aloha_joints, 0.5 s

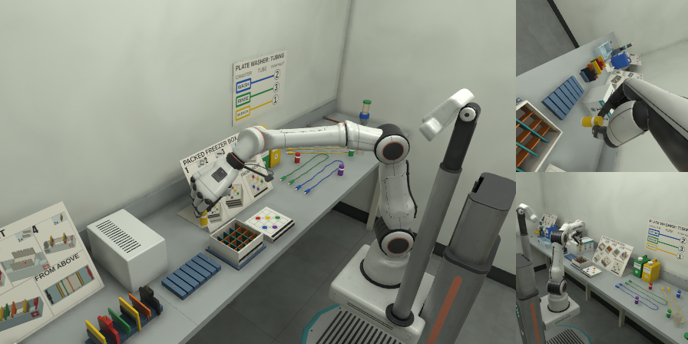R joints -34 8 90 14 51 -94, 568 422 199, 46 2 -89, -4 100 0, 8, tips 22 46 176, 22 87 178, 9 64 89, -14 61 79, -31 59 72. Torso joints 329. Base. Camera -175 1123 945, 52 -69 -50, -78 -62 4
[-0.602, 0.148, 1.570, 0.244, 0.883, -1.644, 0.06, 0.022, 0.046, 0.176, 0.022, 0.087, 0.178, 0.009, 0.064, 0.089, -0.014, 0.061, 0.079, -0.031, 0.059, 0.072, 0.329, 0.000, 0.000, 0.000]

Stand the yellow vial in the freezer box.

[-0.602, 0.148, 1.569, 0.244, 0.883, -1.643, 0.00, 0.023, 0.056, 0.173, 0.023, 0.076, 0.175, 0.009, 0.063, 0.089, -0.014, 0.061, 0.079, -0.030, 0.059, 0.073, 0.329, 0.015, -0.105, 0.000]
